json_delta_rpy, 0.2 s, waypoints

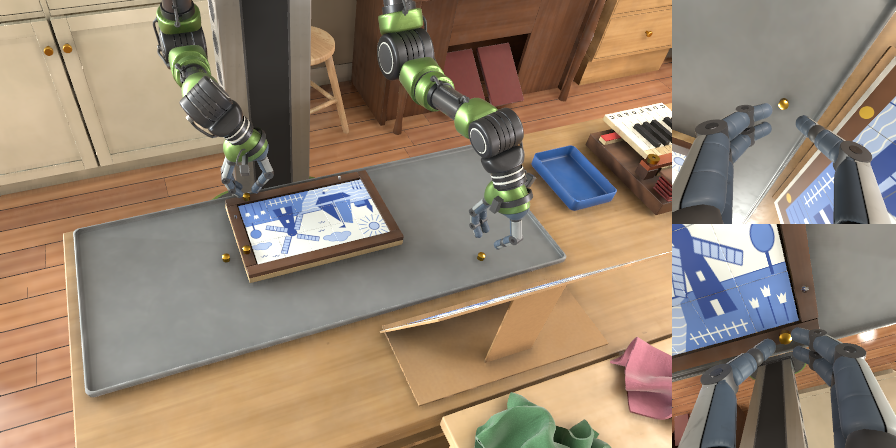R 367 -168 830, -1 -5 -100, -18 -98 5, 17, tips 0 -18 146, 12 16 147, -12 17 147. L 666 266 839, -5 -2 -100, 94 33 -5, 26, tips 0 22 146, 12 -21 147, -12 -21 146. Base. Camera 1275 -333 1704, -63 26 -73, 34 94 4

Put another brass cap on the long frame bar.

{"right": {"position": {"x": 0.3, "y": 0.0, "z": -8.2}, "grip": 0.15, "thumb": {"thumb_x": 0.0, "thumb_y": -0.5, "thumb_z": 0.0}, "index": {"index_x": 0.0, "index_y": 0.5, "index_z": 0.2}, "middle": {"middle_x": 0.0, "middle_y": 0.3, "middle_z": 0.2}}, "left": {"position": {"x": 0.2, "y": -0.2, "z": 0.0}, "thumb": {"thumb_x": 0.0, "thumb_y": 0.2, "thumb_z": 0.1}, "index": {"index_x": 0.0, "index_y": 0.1, "index_z": 0.3}, "middle": {"middle_x": 0.0, "middle_y": 0.3, "middle_z": -0.2}}, "base": {"forward": -0.1, "left": 0.2, "turn_left": 0.0}}
